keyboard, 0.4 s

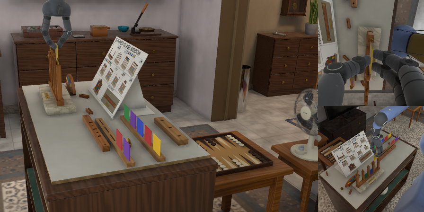R -407 312 1585, -5 100 -2, -92 -5 -38, 0, tips 0 -10 176, 15 11 178, -15 10 178. Base. Camera 610, 1 34 94, 100 -4 0

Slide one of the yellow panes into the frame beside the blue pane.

> f17 w1
